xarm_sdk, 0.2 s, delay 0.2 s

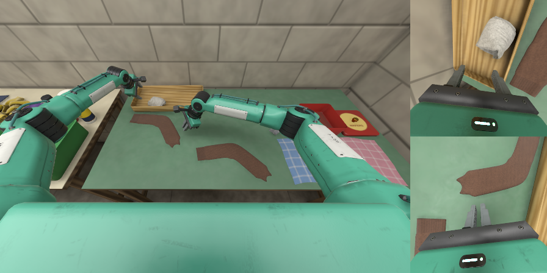R 599 112 84, 4 45 -89, 89 40 24, 10. L 853 411 123, 54 -2 -84, -84 3 -54, 65. Base. Head 0 54. Camera 130 2 661, 58 0 -82, 0 -100 0
right.set_servo_cartesian([599.2, 112.0, 84.3, 165.0, -22.4, 119.9])
right.set_gripper_position(78)
left.set_servo_cartesian([852.6, 410.9, 123.5, -147.5, -0.2, -92.2])
left.set_gripper_position(503)
base.move(0.0, 0.0, 0.0)
head.move(0.1, 54.3)

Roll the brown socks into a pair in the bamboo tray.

right.set_servo_cartesian([588.3, 158.3, 88.7, 173.3, -8.4, 118.6])
left.set_servo_cartesian([852.6, 410.6, 123.7, -147.4, -0.1, -92.2])
base.move(0.0, 0.2, 0.0)
